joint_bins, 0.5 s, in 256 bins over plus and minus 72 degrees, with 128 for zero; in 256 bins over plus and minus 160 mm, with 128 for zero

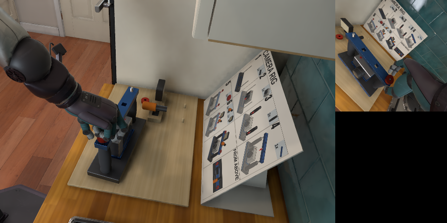R joints 17 33 27 118 -3 -3 -20, 517 98 165, 0 0 -100, 91 42 0, 38, tips 15 20 124, 24 74 125, 6 74 125, -10 41 64, -21 40 58. Torso joints 865. Camera 753 -267 643, -18 72 -68, 94 33 10

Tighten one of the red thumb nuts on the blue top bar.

128 128 128 128 128 128 128 97 128 130 128 128 126 128 128 126 128 128 127 129 128 128 128 128
